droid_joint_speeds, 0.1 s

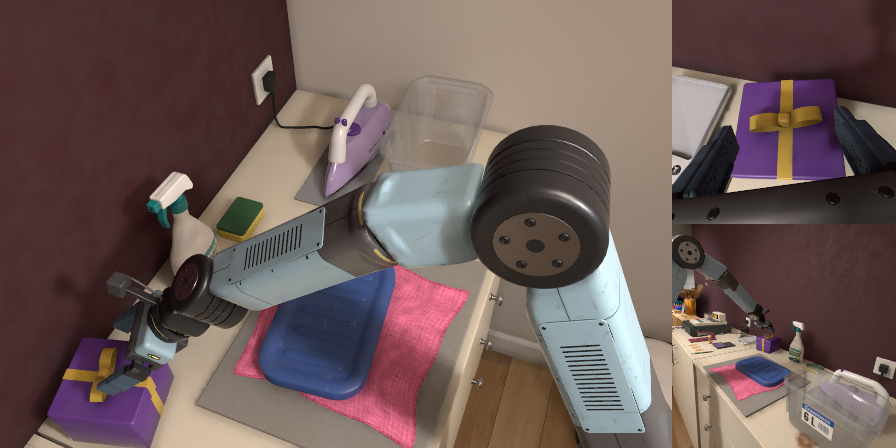R joints 12 21 18 108 66 11 96, 901 89 164, 70 31 -65, 41 -91 0, 94. Camera 372 397 968, 30 -61 -74, -92 -39 -5

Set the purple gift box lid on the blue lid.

[0.00, 0.00, 0.00, 0.00, 0.00, 0.00, 0.00, 0.00]
